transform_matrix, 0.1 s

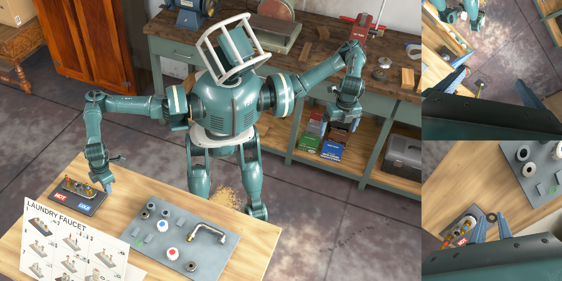R 271 -522 131, -1 1 -100, 88 48 -1, 24. L 310 354 324, 0 0 -100, 0 100 0, 110. Base. Camera 1277 -284 1384, -68 12 -72, 17 98 -1
right matrix: -0.478 0.878 -0.009 0.271 0.878 0.478 0.005 -0.522 0.009 -0.006 -1.000 0.131; gripper: 0.024
left matrix: -1.000 -0.001 0.001 0.310 -0.001 1.000 -0.001 0.354 -0.001 -0.001 -1.000 0.324; gripper: 0.110
base: 0.000 0.000 0.000

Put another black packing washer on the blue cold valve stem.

right matrix: -0.523 0.852 -0.011 0.239 0.852 0.523 0.000 -0.566 0.005 -0.010 -1.000 0.132; gripper: 0.000
left matrix: -1.000 -0.001 0.001 0.310 -0.001 1.000 -0.001 0.354 -0.001 -0.001 -1.000 0.325
